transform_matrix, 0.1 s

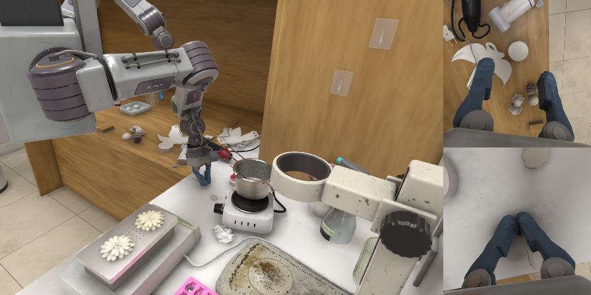R 362 -99 14, 13 -29 -95, -90 -43 1, 0. L 340 178 208, 3 -21 -98, -99 -13 0, 50. Base. Camera 66 -769 530, 41 78 -47, 90 -44 5
right matrix: 0.413 -0.901 0.131 0.362 -0.854 -0.433 -0.287 -0.099 0.316 0.007 -0.949 0.014; gripper: 0.000
left matrix: 0.123 -0.992 0.030 0.340 -0.970 -0.127 -0.208 0.178 0.210 -0.003 -0.978 0.208; gripper: 0.050
base: 0.000 0.000 0.000

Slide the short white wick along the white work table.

right matrix: 0.414 -0.901 0.128 0.351 -0.855 -0.434 -0.284 -0.080 0.311 0.008 -0.950 0.012
left matrix: 0.123 -0.992 0.030 0.340 -0.970 -0.127 -0.207 0.179 0.209 -0.003 -0.978 0.208
